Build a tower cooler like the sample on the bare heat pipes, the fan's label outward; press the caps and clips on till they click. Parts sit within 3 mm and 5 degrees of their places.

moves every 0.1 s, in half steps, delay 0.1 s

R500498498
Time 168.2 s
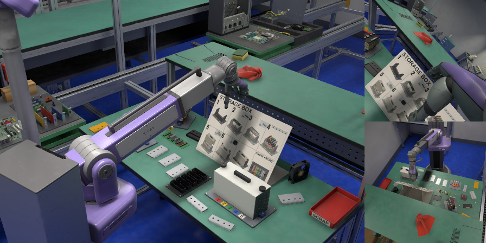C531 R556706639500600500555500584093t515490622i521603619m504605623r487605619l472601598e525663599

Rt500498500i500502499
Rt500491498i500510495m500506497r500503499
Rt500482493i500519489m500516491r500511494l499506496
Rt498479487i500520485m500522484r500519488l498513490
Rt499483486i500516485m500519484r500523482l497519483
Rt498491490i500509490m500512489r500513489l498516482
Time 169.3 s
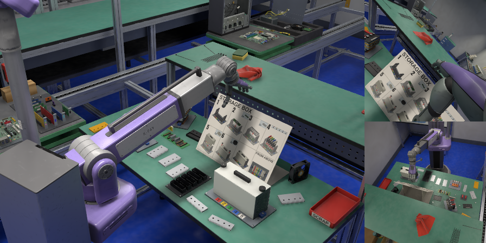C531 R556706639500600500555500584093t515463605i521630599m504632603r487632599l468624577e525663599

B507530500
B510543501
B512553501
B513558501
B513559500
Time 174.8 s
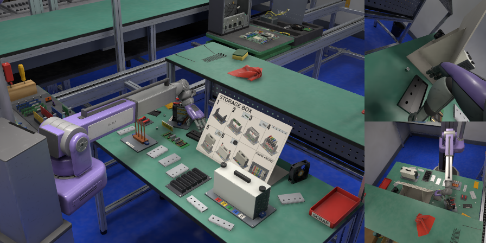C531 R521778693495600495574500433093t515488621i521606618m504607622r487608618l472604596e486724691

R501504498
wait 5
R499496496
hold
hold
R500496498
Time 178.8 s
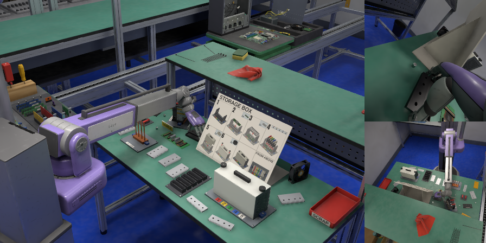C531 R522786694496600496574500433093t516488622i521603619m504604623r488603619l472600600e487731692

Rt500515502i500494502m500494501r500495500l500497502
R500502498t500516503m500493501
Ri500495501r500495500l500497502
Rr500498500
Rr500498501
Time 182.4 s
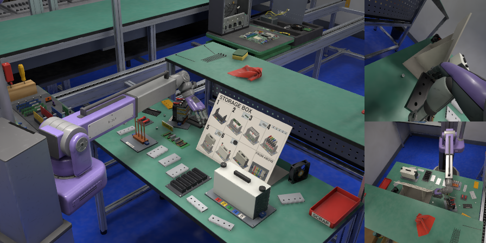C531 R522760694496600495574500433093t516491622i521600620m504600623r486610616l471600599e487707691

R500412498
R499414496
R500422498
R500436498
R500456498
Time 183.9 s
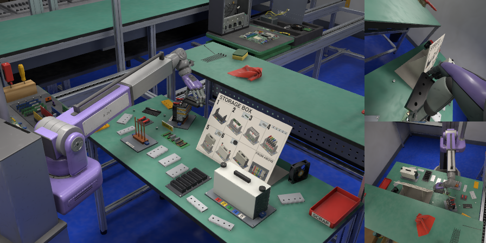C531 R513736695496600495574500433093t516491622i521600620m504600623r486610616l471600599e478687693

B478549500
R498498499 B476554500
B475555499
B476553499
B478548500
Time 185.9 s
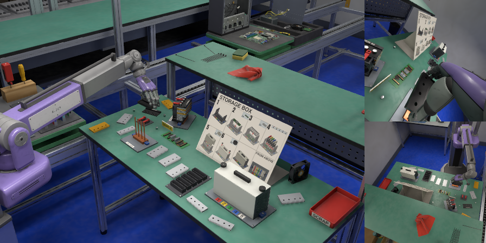C531 R460741695495600495572500431093t516491622i521600620m504600623r486610616l471600599e427690695

R446540435500510502500
R455534445500508502500
R464528456
R476518469500504500500
R482512480
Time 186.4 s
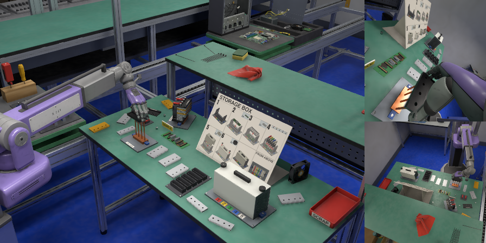C531 R449750682494600496567501426093t516491622i521600620m504600623r486610616l471600599e417699681

R491504488
hold
hold
hold
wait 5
R503504503
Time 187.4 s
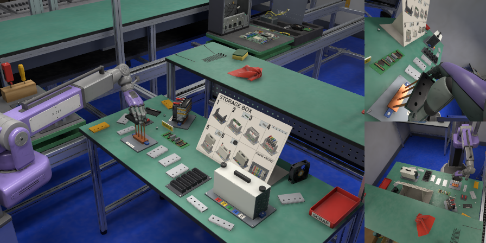C531 R447751680494600496567501425093t516491622i521600620m504600623r486610616l471600599e415700679

R506510507500502502500
R506514507
R502514501
R500512500
R500510498
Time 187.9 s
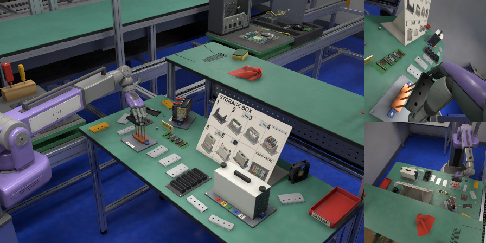C531 R448754682494600496566502425093t516491622i521600620m504600623r486610616l471600599e416702681

hold
hold
hold
R500512498502500500500
R500524498503500497500
R499526496506500492500
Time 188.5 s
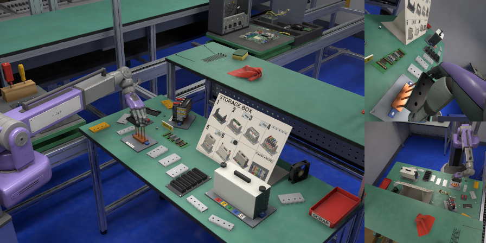C531 R448756682494600497566502425093t516491622i521601620m504600623r486610616l471600599e416704680

R499520496511500487500
R497518495513500486500
R497516495513500486500
R499516496513500486500
R499516496513500484500
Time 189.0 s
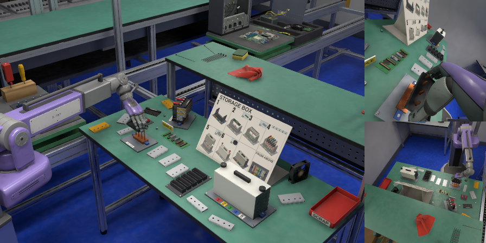C531 R448763681505600506566502425093t515491622i522601620m504600623r486610616l471600599e410711675

R497518497514502484500
R497518495515502486500
R497518495513500486500
R497522497513500486500
R497534497510500489500
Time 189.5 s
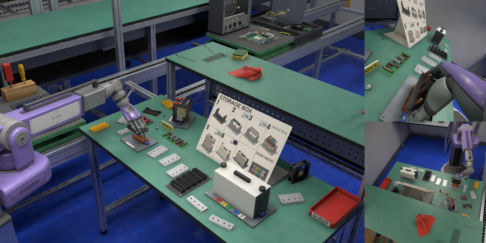C531 R448767681516597516566502425093t515491622i522601620m504601623r486610616l471600599e405715670

R500544498
R500550498
R500546498
R500536498
R501522498
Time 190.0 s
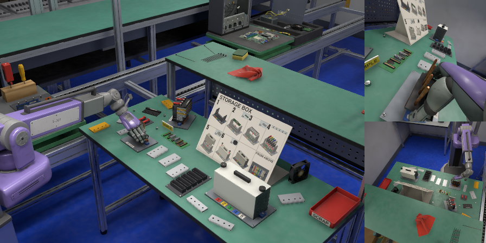C531 R447779681521596520566502425093t515491622i522600620m504601623r486610616l471600599e403726669

R501510498
hold
R500500498
hold
hold
Rt500505501i500497501m500498500l500501500
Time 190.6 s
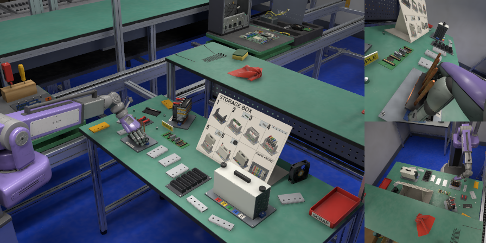C531 R447781681521596520566502425093t516491622i522601620m504600623r486610616l471600599e403727669

Rt499500500i499500500m499500500
Rt500499500i500500499m500501500r500501500
Ri500501499r500501499
Rt500499500i500501499m500501500r500502499
Rt500499499i500502499m500502500r500502498l500501499
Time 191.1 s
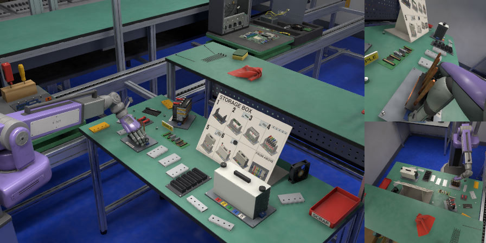C531 R447781681521596520566502425093t516489622i522602619m503602622r486611615l471601599e403728669

Rt500496497i500505497m500505499r500506496l500504497
Ri500506498m500508498r501506496
Rl500504497
Rt499499500m501504499r501502500
R500496498i499500500m501501499r500500501
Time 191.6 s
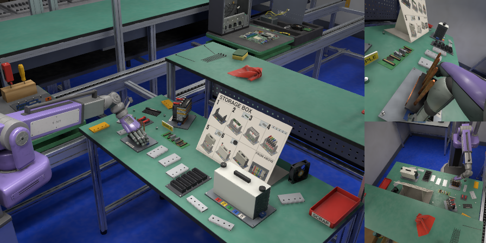C531 R447781681521596520566502425093t515485619i522609616m503610621r487618611l471606596e403728669

R500494498
R500480498r500498501
R501458498r500498502
R501432498r500497502
R500414500r500497502
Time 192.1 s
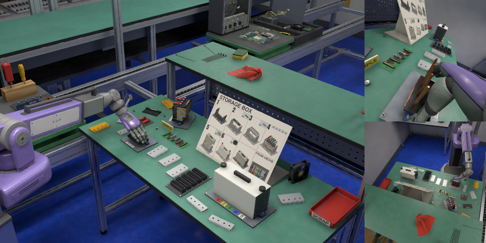C531 R448773681521596520566502425093t515485619i521608616m504610620r487616613l471606595e403721668

R500406500r500497502
R500408498r500497502
R500420498r500497502
R500438498
R501460498
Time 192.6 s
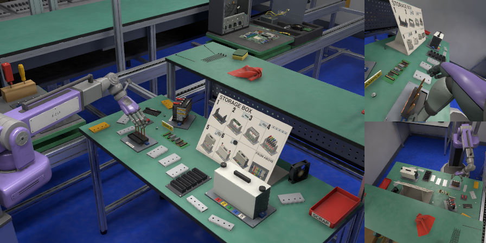C531 R447752681521596520566502425093t515485620i521608616m504610620r487611616l471606595e403704668

R501482498
hold
hold
hold
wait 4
R487486516497502503500t500503502i500497502m500497502r500496502l501494504
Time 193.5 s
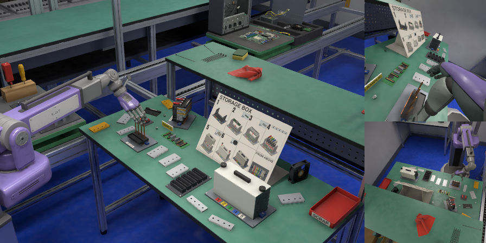C531 R447750681521596520566502425093t515485620i521608616m504610620r487611616l471606595e403702668

R472472534492502508500t500507502i500494503m500494503r500493503l501491505
R453468559485504514500t500510502i500491504m500491503r500490503l501490506
R440476573482504517500t500510501i500490503m500490501r500489501l500493504
R433490585480504519500i500491502m500489500r500490500
R432504581480504519500i500493502m500489500r500491500l500496502
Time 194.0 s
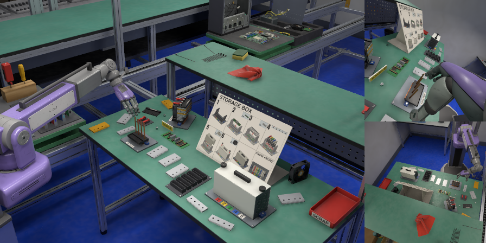C531 R437745694512599509564500423087t515496622i521597621m504599623r488598620l472595602e400697682

R446530565484504517500t500504500i500498501m500489500r500491500l500495502
R464556544489504513500t500507500i500498501m500489500r500490500l500493503
R483570521t500510500i500495501m500489500r500489500l500491503
R493572506t500511500i500492501m500489500r500489500l501490503
R498572499t500510500i500490501m500495500r500495500l501490502
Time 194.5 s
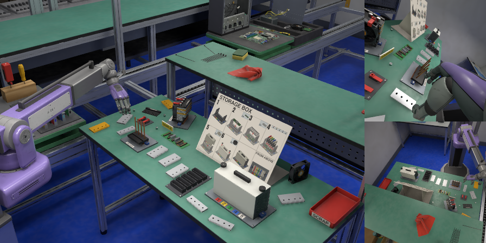C531 R427759706501600499562498421061t515508622i521588623m504579623r488581620l472583606e397707703

R501570498t500508500i500489500m500495500r500495500l500496501
R501568498t500507500i500490500l500497501
R501564498t500505500i500498500m500499500r500497500
R501550498i500501500m500498500
R501534498t500497500i500498500m500499500
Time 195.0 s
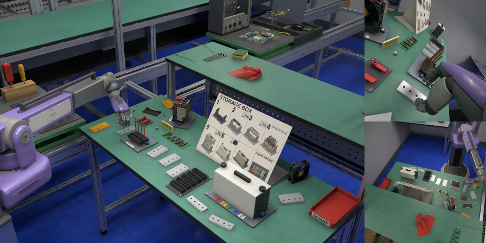C531 R427776706501600499562499421043t515518622i521578623m504575623r488576620l472577607e397722703

R499516496t500500499
Rt500501500i500500499
Rt501507499i500498500m500499500
Rt500501500m500501500
Rt500501500i500499500m499500500
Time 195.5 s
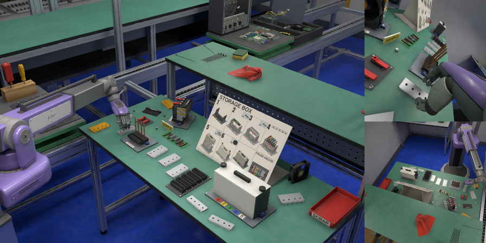C531 R427778706501600499562499421039t515521622i521576623m504574623r488575620l472577607e397724703

Ri500499500m500501500
R501500498
R504514499
R504526501500498500500
R504532501
R504528499
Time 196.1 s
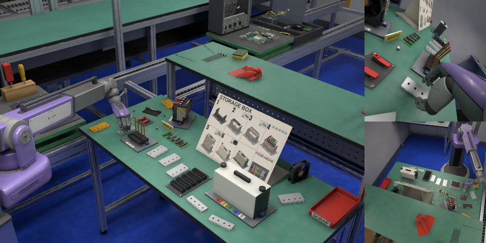C531 R427782707501600499562499422039t515520622i521574623m504575623r488575620l472577607e397728704

R501524498
R501518498
hold
hold
Ri500498500m500498500r500498500l500498500
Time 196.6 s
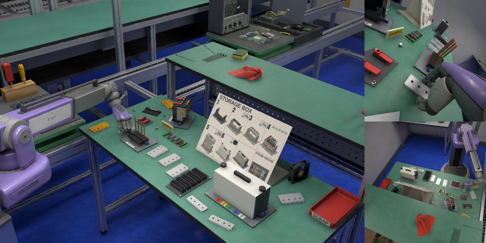C531 R428785707501600500562499422039t515520621i521574623m504575623r488575620l472577607e398730703

R500508498498500500500t500504501i500494500m500495500r500494500l500495500
hold
Rm500494500r500496500l500496500
R501508498t500504500
Rt499504500
Rt499505500
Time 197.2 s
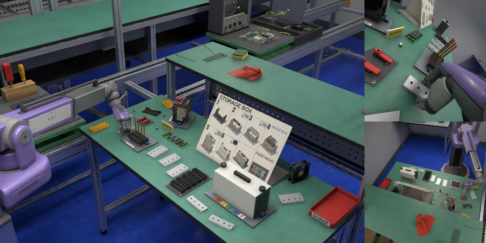C531 R427785707501600500562500422032t515522622i521568623m504569623r488569620l472570607e398730703

Rt500502500i500499500
Rt500507498i500497499m500498499
Rt501512497i500494499m500497499
Rt501514497i500493499m500495499r500495500l500495500
Rm500496499r500493500l500493500
Rm500497499
Rr500498499
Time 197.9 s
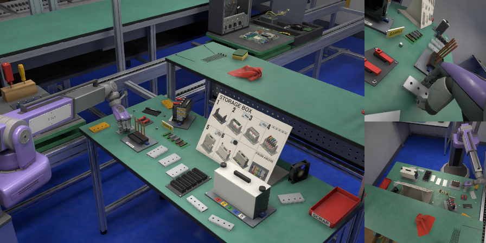C531 R427785707501600500563500422029t515522621i521565623m504566623r488565620l472566608e398730704

Rr500497499
Rm500499500r500498499
Rt500508499r501504500l500505500
Rr501506501
Rr501506501l500505500
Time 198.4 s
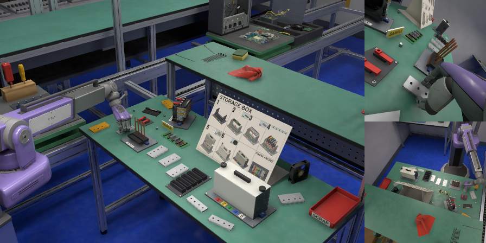C531 R427785707500600500563500422029t515522622i521565623m504566623r488566620l472566608e398730703

Rm500498499r501506501l500505500
Rt501509498r500506501l500505500
Rt500506499r500506501l500505500
Rr499506501l501505500
Rr499506500l501505499
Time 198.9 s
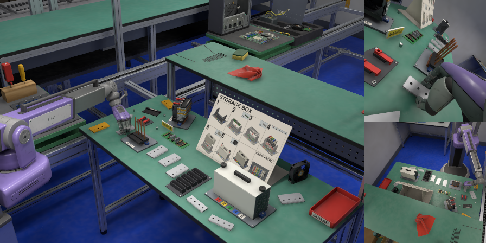C531 R427786707501600500562500422029t515521621i521564623m504566622r488577622l472575608e398730703

Rm500499500r499505500l501505499
Rt501507499i500496499r500505500l501505499
Rt501504500r500505500l501504499
Rr500504500l501504499
Rr500504499l500503499
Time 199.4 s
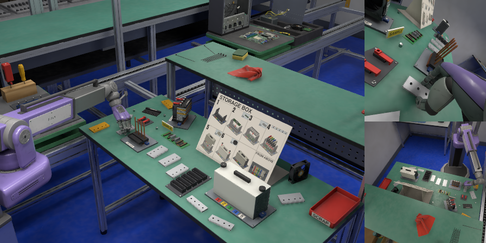C531 R427785707501600500562500422029t515521621i521564623m504566622r488585622l474582606e398730703

R501506498t501505499r500503499l500503499
R501500498r500504499l499503499
R501492498r500505499l499503499
R500480498t500505500i500497500l499503499
R500470498l500503499
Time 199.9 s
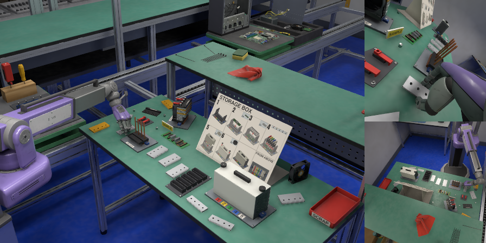C531 R428784707501600499562499422029t516521621i521564623m504565622r488591620l473587605e398729703

R500468498l500503499
R501472498l500503499
R501482498l499503499
Rt501505499l499503499
R500496498
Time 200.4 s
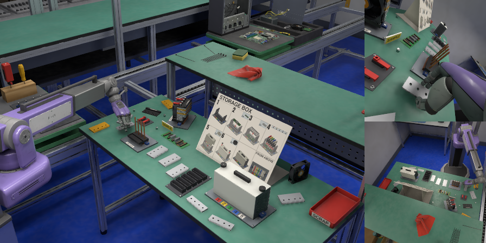C531 R428779707501600499562499422029t515521622i521564623m504565622r488592620l472592603e398725703

hold
hold
R501474498
R501446498500498500500
R503420495500494500500
R506410490500488500500
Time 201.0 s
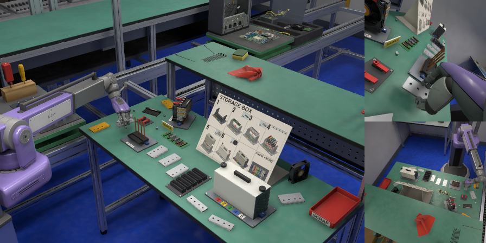C531 R428770707501600499564499423029t516521622i521564623m504565622r488592620l472592603e397717703

R511408487502480500500
R514412484502472500500
R516430481500468500500
R517450479500464500500
R519472479502462500500
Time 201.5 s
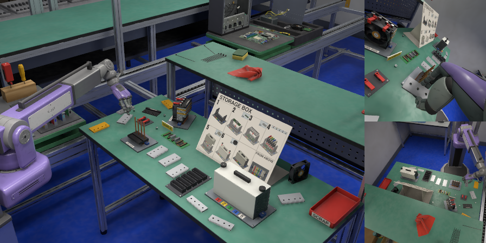C531 R431751703501600499580499440029t516521622i521564623m504565622r488592620l472592603e396700694

R519482477501462498500
R519490477501462498500
R519492477502460500500
R519492479502460500500
R519492479502460500500
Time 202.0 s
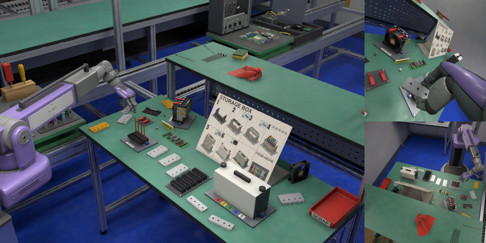C531 R436748698501600501596499471029t516521622i521564623m504565622r488592620l472592603e396698679

R519492479502462500500
R519492477502462500500
R519492477502462500500
R519492479502460500500
R521492478502460500500
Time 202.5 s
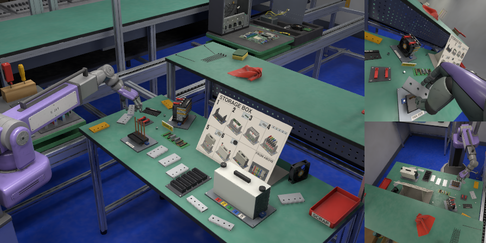C531 R440747693501600502600499506029t516521622i521564623m504565622r488592620l472592603e400697665

R521492478502462501500
R519492477500462502500
R519494479500462500500
R517496479502462500500
R518498481502464500500
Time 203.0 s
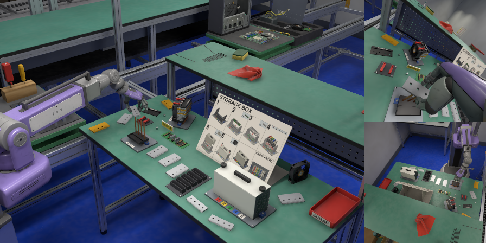C531 R445745688499600503592500539029t516521622i521564623m504565622r488592620l472592603e406696652

R516500481502468501500
R516504481500470502500
R514510484500472500500
R511516487500476500500
R508522490500484500500
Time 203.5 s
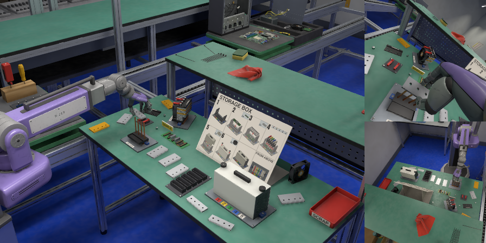C531 R449747684498600503579500561029t516521622i521564623m504565622r488592620l472592603e413698644

R504522493500490502500
R503516495
R501506498502500500500
hold
hold
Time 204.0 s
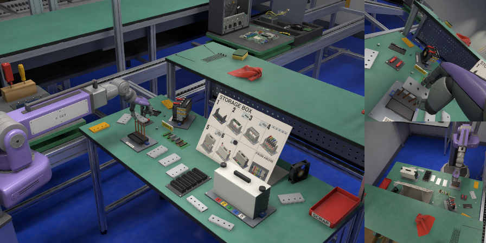C531 R449751683498600503577499564029t516521622i521564623m504565622r488592620l472592603e414700643

hold
R500504500498498500500
R500510502
R500514502
R500512500
R500510498
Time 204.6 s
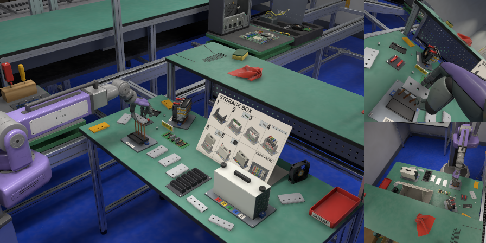C531 R449753684498600503576500565029t516521622i521564623m504565622r488592620l472592603e415702643

R500510498
hold
hold
hold
R500510498
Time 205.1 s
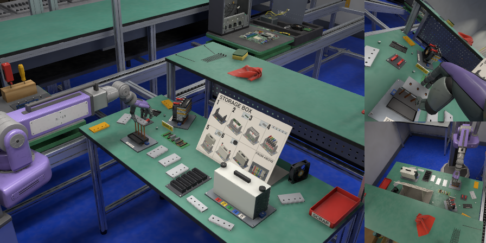C531 R449755684498600502576500565029t516521622i521564623m504565622r488592620l472592603e415704643

R500524498
R500540498
R500552498
R500558498
R500558498
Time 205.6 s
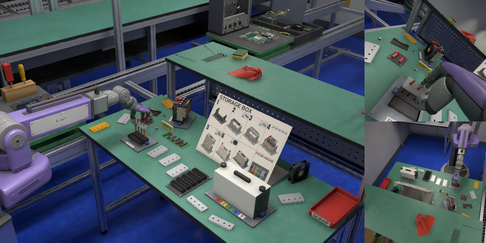C531 R449762684498600503576500565029t516521622i521564623m504565622r488592620l472592603e415710643

R500554498
R500546498
R500534498
R500522498
R500512498
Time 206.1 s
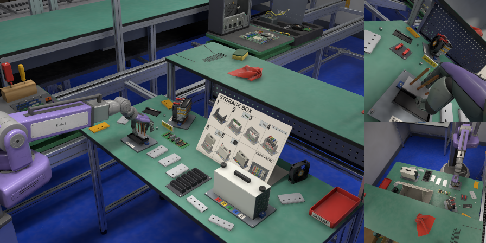C531 R449776684498600503576500565029t516521622i521564623m504566622r488592620l472592603e415721644

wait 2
Rt500503500i500498500
Rt500501500i500499500m500499500
R498500499t500499500i500501500m500501500
Rr500501500l500501500
Rt500499500i500501500m500501500r500502500
Rt500499500i500501500m500501500r500502500l500502499
Rt500497500i500503500m500503500r500504500l500503499
Ri500503500m500503500r500502500l500502499
Rt500499500i500503500m500504500
